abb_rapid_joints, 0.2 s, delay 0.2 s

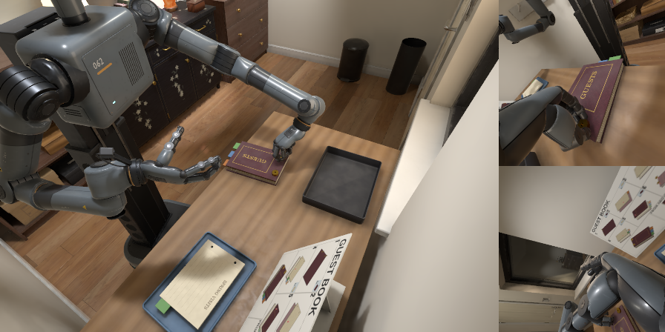R joints -33 22 8 134 -89 33 -127, 430 -171 364, 41 89 21, 87 -31 -38, 96, tips 17 -13 122, 29 106 123, 6 107 125, -18 107 121. L joints 53 25 -45 47 88 -94 -114, 579 165 45, 2 0 -100, 71 71 2, 14, tips 17 -33 122, 25 -63 124, 6 -64 124, -13 -40 63. Torso joints 742. Camera 712 -590 812, -23 64 -73, 95 29 -5
T_ROB_R: MoveAbsJ [-32.9,22.3,7.6,134.0,-88.9,33.4,-127.5], vmax, fine, tool0;
T_ROB_R: g_MoveTo 96.0;
T_ROB_R: Set_thumb [16.8,-12.7,121.9];
T_ROB_R: Set_index [29.1,106.0,123.5];
T_ROB_R: Set_middle [5.6,107.0,124.6];
T_ROB_R: Set_ring [-18.0,106.8,121.1];
T_ROB_L: MoveAbsJ [52.7,25.2,-45.0,46.9,87.9,-94.1,-113.8], vmax, fine, tool0;
T_ROB_L: g_MoveTo 14.0;
T_ROB_L: Set_thumb [17.4,-33.2,122.2];
T_ROB_L: Set_index [25.0,-63.2,123.8];
T_ROB_L: Set_middle [5.6,-64.1,124.0];
T_ROB_L: Set_ring [-13.2,-40.5,63.5];
Set_torso [742.5];

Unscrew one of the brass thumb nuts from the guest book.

T_ROB_L: MoveAbsJ [45.9,30.3,-40.7,58.7,87.8,-87.0,-97.1], vmax, fine, tool0;
T_ROB_L: g_MoveTo 0.1;
T_ROB_L: Set_thumb [19.9,-56.9,112.3];
T_ROB_L: Set_index [24.0,-48.9,118.9];
T_ROB_L: Set_middle [5.6,-49.0,118.0];
T_ROB_L: Set_ring [-13.2,-40.5,59.4];
